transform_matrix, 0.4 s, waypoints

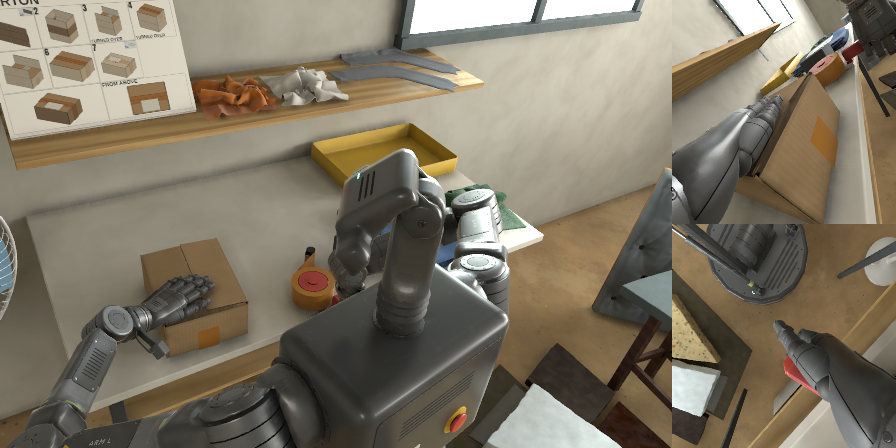R 279 -300 812, -14 -75 -64, 3 65 -76, 0, tips 65 96 80, 23 80 105, 4 84 111, -14 78 106, -32 69 91. L 507 66 851, 15 -41 -90, -30 85 -44, 30, tips 52 -105 74, 27 -145 95, 4 -154 102, -18 -145 96, -40 -123 85. Base. Camera -310 439 1805, 57 -56 -60, -64 -76 10
right matrix: -0.989 0.027 -0.142 0.279 0.126 0.646 -0.753 -0.300 0.071 -0.763 -0.643 0.812; gripper: 0.000; thumb: 0.065 0.096 0.080; index: 0.023 0.080 0.105; middle: 0.004 0.084 0.111; ring: -0.014 0.078 0.106; little: -0.032 0.069 0.091
left matrix: -0.942 -0.300 0.150 0.507 -0.335 0.849 -0.409 0.066 -0.005 -0.435 -0.900 0.851; gripper: 0.030; thumb: 0.052 -0.105 0.074; index: 0.027 -0.145 0.095; middle: 0.004 -0.154 0.102; ring: -0.018 -0.145 0.096; little: -0.040 -0.123 0.085
base: 0.000 0.000 0.000

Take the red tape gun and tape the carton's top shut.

right matrix: -0.993 0.007 -0.117 0.280 0.095 0.628 -0.772 -0.304 0.068 -0.778 -0.624 0.814; thumb: 0.064 0.096 0.079; middle: 0.004 0.085 0.111
left matrix: -0.941 -0.306 0.141 0.508 -0.337 0.857 -0.390 0.066 -0.001 -0.415 -0.910 0.849; gripper: 0.028; thumb: 0.052 -0.104 0.075; index: 0.027 -0.145 0.096; middle: 0.005 -0.149 0.106; ring: -0.017 -0.143 0.099
